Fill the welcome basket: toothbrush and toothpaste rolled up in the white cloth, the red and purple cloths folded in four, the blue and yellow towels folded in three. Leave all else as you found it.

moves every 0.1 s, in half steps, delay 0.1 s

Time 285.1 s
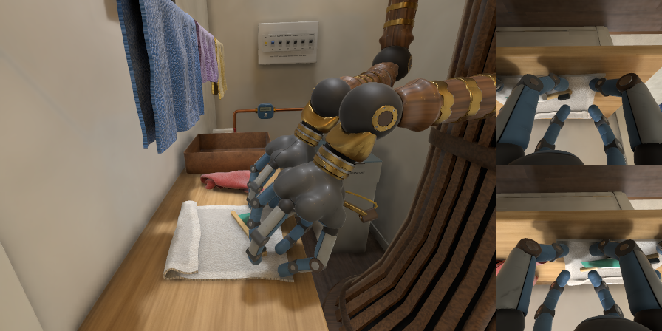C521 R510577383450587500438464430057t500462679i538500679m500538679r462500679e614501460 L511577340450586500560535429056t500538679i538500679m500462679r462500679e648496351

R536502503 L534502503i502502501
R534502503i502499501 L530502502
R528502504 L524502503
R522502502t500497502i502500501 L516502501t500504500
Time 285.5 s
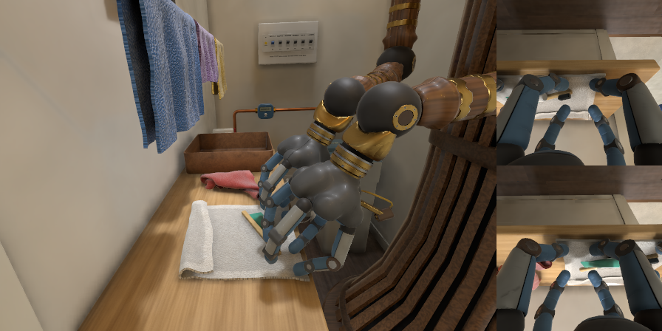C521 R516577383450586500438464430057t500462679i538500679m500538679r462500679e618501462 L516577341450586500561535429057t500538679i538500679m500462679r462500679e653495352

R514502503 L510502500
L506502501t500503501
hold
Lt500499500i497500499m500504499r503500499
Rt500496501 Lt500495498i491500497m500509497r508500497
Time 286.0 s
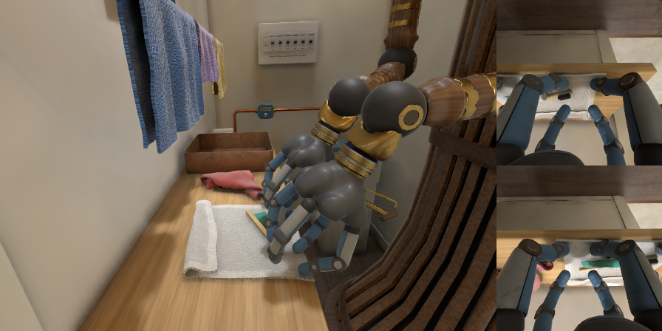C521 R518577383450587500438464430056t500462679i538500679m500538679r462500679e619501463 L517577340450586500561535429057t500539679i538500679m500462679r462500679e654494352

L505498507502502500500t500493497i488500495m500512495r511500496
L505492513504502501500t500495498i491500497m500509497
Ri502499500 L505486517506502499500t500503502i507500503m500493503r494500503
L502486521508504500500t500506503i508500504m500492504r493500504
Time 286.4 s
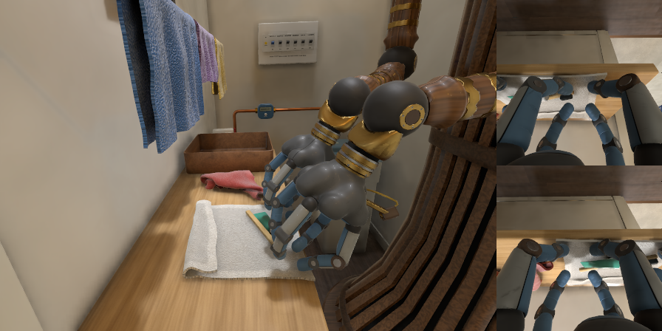C521 R518577383450587500438464430056t500462679i538500679m500538679r462500679e619501463 L518576342450587502560537429040t500533676i527500675m500473675r472500675e655494352

Rt500496501 L502490521506504501500t500504502i508500503m500491503r493500503
L502494521506504501500t500500501m500497501
L500498520506504499500t500499500
L496502522508504500500i499500500m500501500r501500500
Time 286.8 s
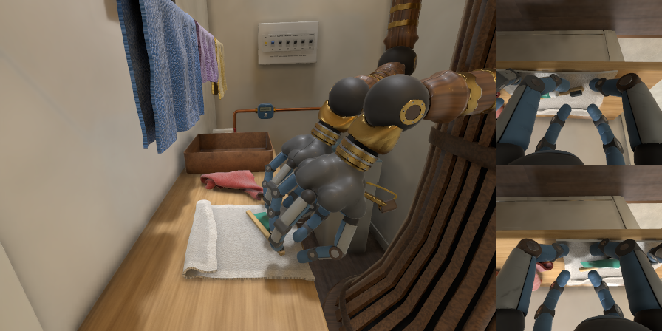C521 R518577383450587500438464430056t500462679i538500679m500538679r462500679e619501463 L518574347450586508558540429054t500537679i536500679m500464679r464500679e655494351

L493504523508504502500t500499500i499500500m501500500r501500500
L494502521506504501500
Ri501500501 L495502515506504499500
L494502511506504499500
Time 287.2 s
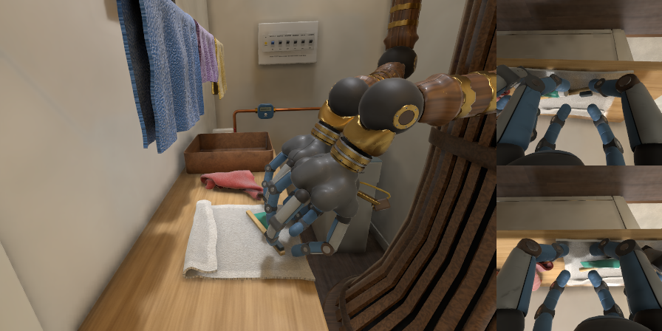C521 R518577383450587500438464430056t500462679i538500679m500538679r462500679e619501463 L517575352450586514556544430053t500536679i536500679m500464679r464500679e653495350

L491500506504506501500
L487498504502510500500i501500500
L485498503500512500500
L485500503500512500500
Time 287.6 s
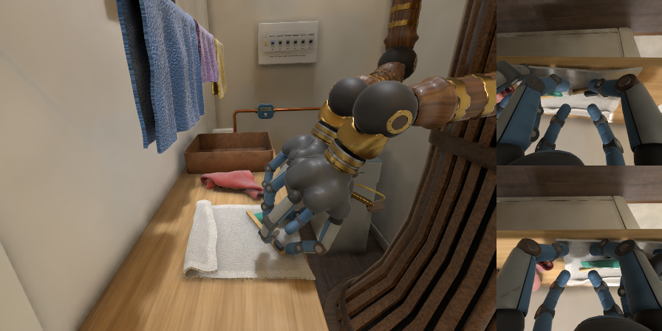C521 R518577383450587500438464430056t500462679i538500679m500538679r462500679e619501463 L514575353451585519552546428053t500536679i536500679m500464679r464500679e649496348

L485500503500514500500
Rt500496502 L485498501498516500500
Ri502500501 L485498501498516500500
L483498503498516502500
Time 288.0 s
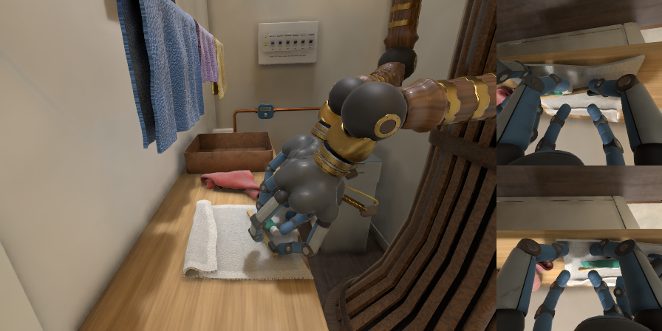C521 R518577383450587500438464430056t500462679i538500679m500538679r462500679e619501463 L510575353454586524542545421053t500536679i536500679m501464679r464500679e644497346

L485500503500518500500
Ri502500500 L483498503500518500500
Rt500496501 L483498503500520500500
L485498505500520500500
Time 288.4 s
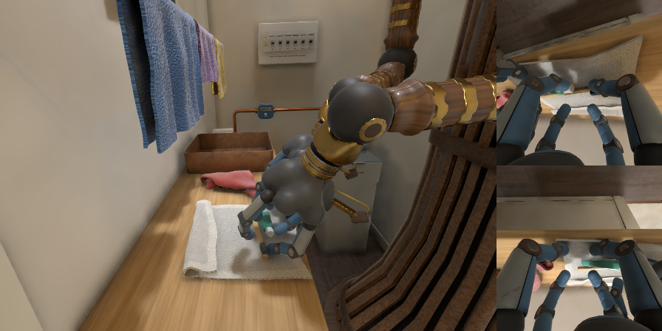C521 R518577383450587500438464430056t500462679i538500679m500538679r462500679e619501463 L506576354458586531530545416053t500536679i536500679m501464679r464500679e637499345

L485498503500520500500
L487498504500518500500
L489498504500516500500
L493498503500512500500
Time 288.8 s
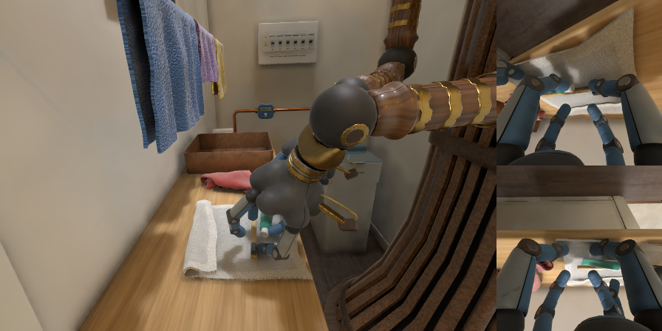C521 R518577383450587500438464430056t500462679i538500679m500538679r462500679e619501463 L503575355462586536519545413053t500536679i536500679m501464679r464500679e631500344

L496498501
hold
hold
hold
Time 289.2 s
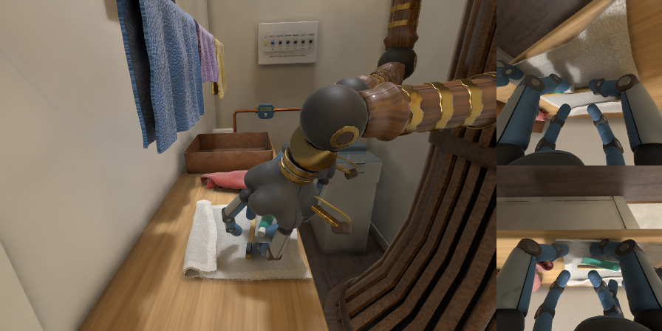C521 R518577383450587500438464430056t500462679i538500679m500538679r462500679e619501463 L502575355464586537516545412053t500536679i536500679m501464679r464500679e630500344

R504496503500500502500t500495501i503501501m500501500r499500500 L508494500498496500500t500501500r499500500
R504490503t500494501i504501501m500502500r498500500 L513486498498490502500t500502500i502500500m499498500r497500500
R505484505499500504500 L517484497498486502500
R505482505501500504500t500496500i502500500m500503500r497500500 L521484496498482502500t500502500i502500500m500497500
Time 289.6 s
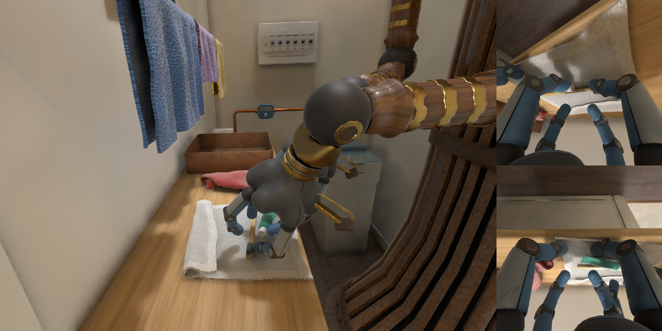C521 R518575383449586500439463430063t500457680i541501679m500539679r461500679e620501464 L504573354461586534521544413055t500537679i538500679m500463679r462500679e634500344

R507488504501500504500t500501499r498500500 L524488495498480502500t500502500i502500500m500498500r498500500
R506494501499500504500t500501499m500503500r497500500 L524492493495482503500t500503500i502500500m500498500r498500500
R506498501499500504500 L527498487495480503500i503500500m500498500r497500500
R508498502499500504500t500499500i502499500m500503500r497500500 L530502482495476503500t500502500m500498500
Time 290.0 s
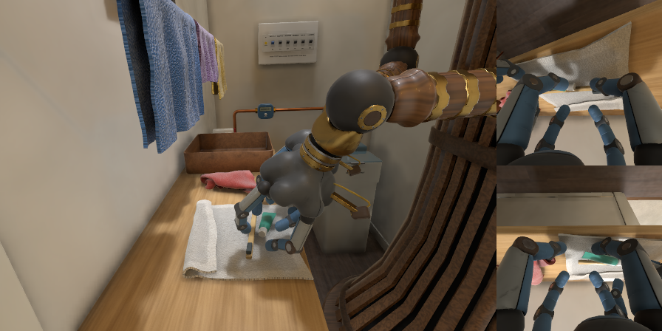C521 R519573384446584500440462430066t500457679i542501679m500542679r458500679e621501464 L509572351455586525534542416061t500541679i540500679m500460679r460500679e643498345

R510500502499500504500t500499500m500502500 L535502480493474505500t500503500i503500500m500497500r497500500
R510500502501500504500t500498500i503500500m500503500r498500500 L537502477493474507500
R512500502501500504500m500502500 L537502477493474507500t500503500i503500500m500496500r497500500
R512502500t500498500i503500500m500502500r498500500 L535504477494474509500e547482530
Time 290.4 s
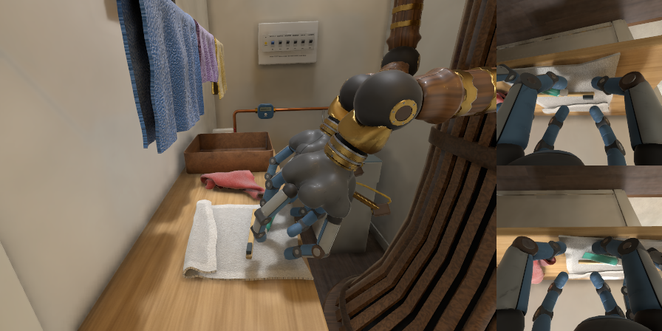C521 R521573384444583501441461430070t500455679i544500679m500545679r455500679e623501465 L515572346449585513547540421066t500543679i543500679m500458679r457500679e655494348

R512502500499500504500m500502500r498500500 L532504482496478509500t500503500i503500500m500496500r497500500
R510502502499500504500t500498500i502500500m500502500r497500500 L529506486496482509500m500498500
R510502502499500504500t500498500m500502500 L525506489496488507500t500503500i503500500m500497500r497500500
R510504500499500504500t500498500i502500500m500502500r498500500 L522508494498494508500
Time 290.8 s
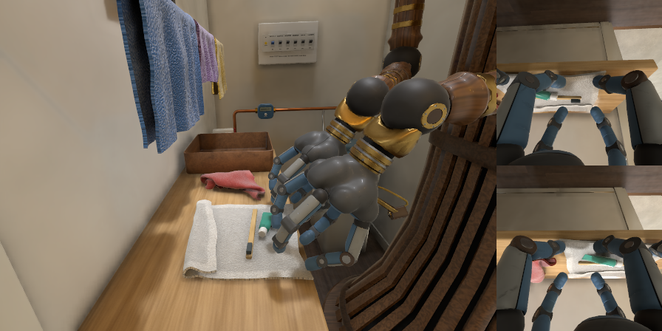C521 R523574384442582500442459430074t500453679i547500679m500547679r453500679e625501467 L522574342443582502556541428073t500546679i546500679m500454679r454500679e663491353

R512510500501500506500 L515512499498498508500i503500500m500498500r497500500
R512516500500500508500t500499500r499500500 L514520501500500508500t500502500m500498500
R512522502500500508500m500501500r499500500 L510524500500500508500t500501500
R510526502501500506500t500499500i501500500m500501500r499500500 L510524500499500506500t500501500i501500500r499500500
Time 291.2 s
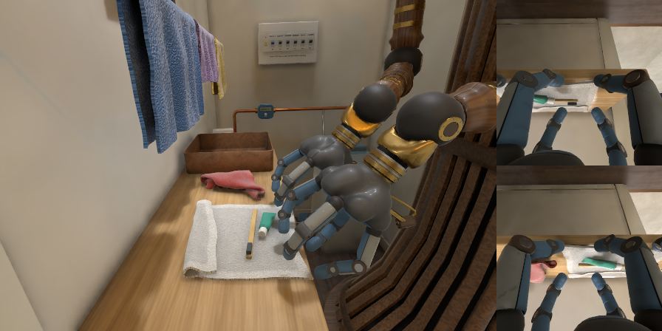C521 R525577384438578501444456430078t500451679i549500679m500549679r451500679e626501467 L524578341437578501554544429079t500549679i549500679m500451679r451500679e666489353

R508526502499500504500 L508524502499500504500i501500500r499500500
R506524501499500504500 L506522501
R504522501i501500499 L504520501
R502520500 L502518500
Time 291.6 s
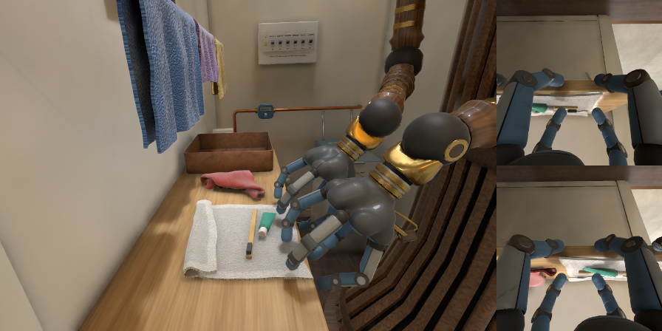C521 R526582384436576501445454430079t500451679i549500679m500549679r451500679e626501467 L525582341436577500554545429079t500549679i550500679m500451679r451500679e666489352

R502516500 L502516500
R504512501 L502514500
R504506501 L504508501500500502500
R506504501 L506504501
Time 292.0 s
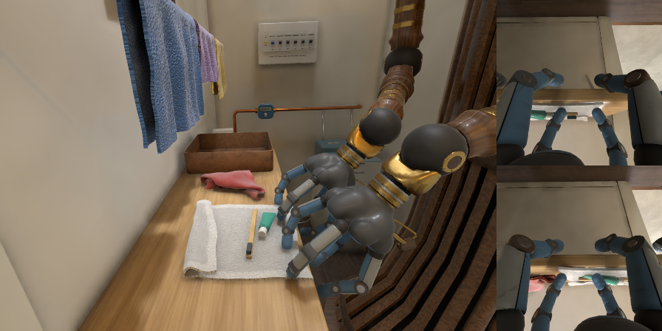C521 R526586384436576501445454430079t500451679i550500679m500549679r451500679e625501467 L526586341436577500553545429079t500549679i550500679m500450679r450500679e665489352

R510502502500500502500 L510504502
R514502501 L514502501500500502500
R518502502500500502500 L518502502
R520502500499500504500 L522502502502500502500m502501500
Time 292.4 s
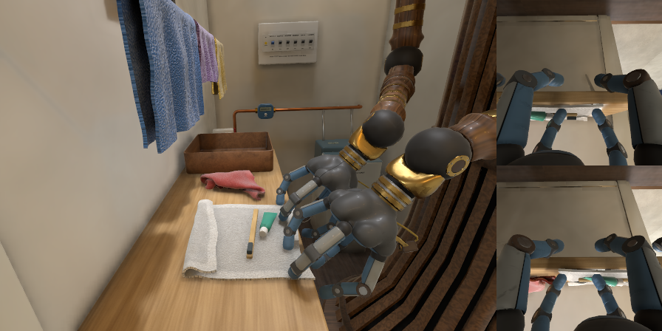C521 R528586384435576500446453430080t500451679i550500679m499550679r450501679e627501467 L527586341434575500553546429081t500549679i550500679m499449679r449499679e667488352

R520502500501500504500m502499500 L522502502501500504500m502501499r501502500
R518500502501500504500r501498499 L520502502499500504500m503502499
R514500503 L516500501500500502500r502502500
R512500502500500502500 L514500501500500502500
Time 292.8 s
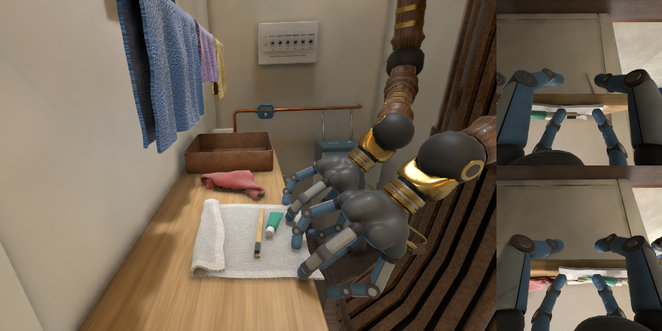C521 R532586384432574501447452430080t500451679i550500679m500550679r450500679e628501469 L531587341432573500551548429080t500549679i550500679m500450679r449499679e671487351

Rm501499499r500499500
R502500500 Lr502502499
Rm501498499
hold
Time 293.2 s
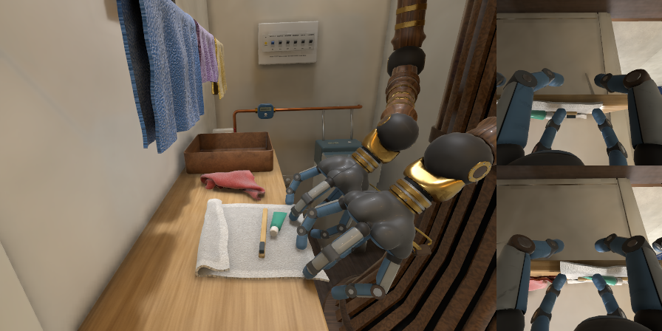C521 R533587384432573501448452430080t500451679i550500679m500550678r451500678e629500469 L532586341432573500551548429080t500549679i550500679m500450679r451500679e672486350

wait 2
R494500501500500502500 L494500501500500502500
R484498501499500504500m501499500 L484500501499500504500
R477498502499500504500r499500501 L477498502501500504500
R473498501499500506500m501500501 L475498501501500504500m500501501
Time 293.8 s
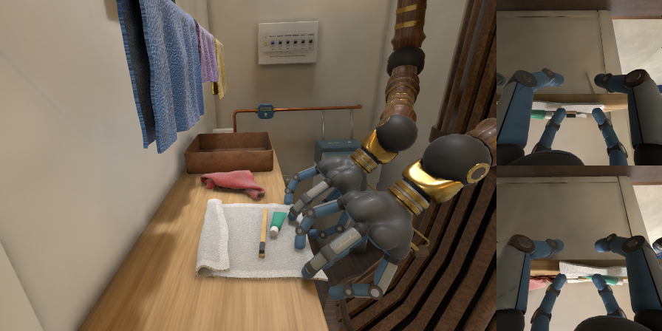C521 R530586384430572501449451430079t500451679i550500679m501549678r450499678e628501468 L530586341430571500550549429079t500549679i550500679m501451678r451501678e670487350

R478496500m500501501 L478498500499500504500r500500501
R485496501501500504500t500503500i498500500m499498500r503500500 L485496501499500504500t500498500i497500500m499502501r502499501
Rt500503499i497500499m499497499r504501498 L493496503t500496499i495500499m499503499r503499500
R502496502500500500500t500506498i492500498m499491497r509501497 L500496502t500493498i490500497m499509497r508499497
